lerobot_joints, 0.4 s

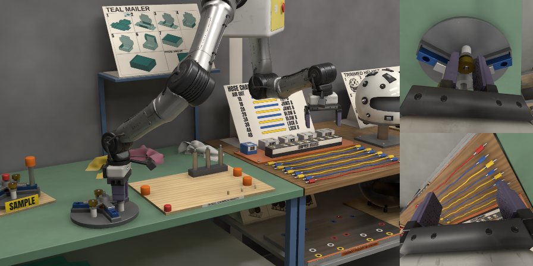R joints -3 -2 -139 106 3 -110 35, -253 0 222, -4 -4 -100, 96 26 -5, 94. L joints -3 52 -33 83 49 -57 -152, 313 464 69, 0 0 -100, -19 98 0, 26. Torso joints 604. Base. Camera -420 1914 672, 30 -92 -25, -95 -30 -2
{"right_j1.pos": -3.5, "right_j2.pos": -2.2, "right_j3.pos": -139.4, "right_j4.pos": 106.3, "right_j5.pos": 3.0, "right_j6.pos": -109.9, "right_j7.pos": 35.4, "right_grip.pos": 100, "left_j1.pos": -2.8, "left_j2.pos": 51.7, "left_j3.pos": -33.1, "left_j4.pos": 83.1, "left_j5.pos": 48.6, "left_j6.pos": -57.0, "left_j7.pos": -152.2, "left_grip.pos": 28, "t1.pos": 603.9, "forward.pos": 0.0, "left.pos": 0.0, "turn_left.pos": 0.0}

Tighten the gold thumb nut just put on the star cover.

{"right_j1.pos": -3.5, "right_j2.pos": -2.2, "right_j3.pos": -139.3, "right_j4.pos": 106.3, "right_j5.pos": 3.1, "right_j6.pos": -109.9, "right_j7.pos": 35.4, "right_grip.pos": 100, "left_j1.pos": -1.5, "left_j2.pos": 53.1, "left_j3.pos": -35.9, "left_j4.pos": 83.3, "left_j5.pos": 49.7, "left_j6.pos": -55.8, "left_j7.pos": -161.6, "left_grip.pos": 44, "t1.pos": 603.9, "forward.pos": -0.1, "left.pos": -0.1, "turn_left.pos": 0.0}
